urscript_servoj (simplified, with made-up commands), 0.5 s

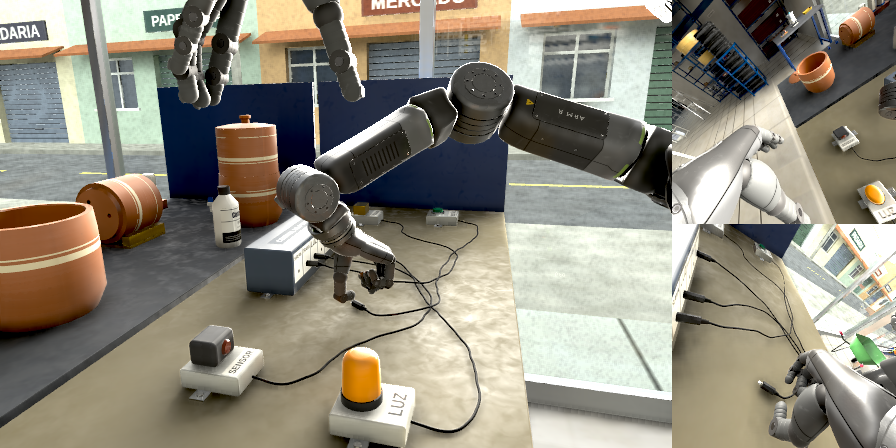R joints 130 3 -136 62 129 -103 173, 574 -145 25, 0 -1 -100, -68 -74 0, 16, tips 17 26 106, 17 69 107, 7 44 74, -10 41 66, -21 40 59. L joints 144 38 -82 82 89 -98 44, 577 202 356, 0 0 -100, -100 0 0, 96, tips 15 12 123, 21 -106 124, 4 -106 125, -13 -107 122, -28 -104 102. Torso joints 103. Base. Camera 448 568 351, 22 -94 -26, -98 -22 -3
right: servoj([2.2623, 0.0593, -2.3736, 1.0897, 2.2500, -1.7978, 3.0207])
right: rq_move(213)
right: set_thumb([0.017, 0.026, 0.106])
right: set_index([0.017, 0.069, 0.107])
right: set_middle([0.007, 0.044, 0.074])
right: set_ring([-0.010, 0.041, 0.066])
right: set_little([-0.021, 0.040, 0.059])
left: servoj([2.5167, 0.6621, -1.4336, 1.4327, 1.5484, -1.7042, 0.7706])
left: rq_move(0)
left: set_thumb([0.015, 0.012, 0.123])
left: set_index([0.021, -0.106, 0.124])
left: set_middle([0.004, -0.106, 0.125])
left: set_ring([-0.013, -0.107, 0.122])
left: set_little([-0.028, -0.104, 0.102])
set_torso([0.103])
set_base([0.000, 0.000, 0.0000])

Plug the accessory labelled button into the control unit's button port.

right: servoj([2.2324, 0.0790, -2.3760, 1.0802, 2.2438, -1.7808, 3.0242])
right: set_middle([0.007, 0.044, 0.073])
left: servoj([2.5142, 0.6623, -1.4344, 1.4329, 1.5478, -1.7022, 0.7708])
set_base([0.000, 0.000, 0.0003])
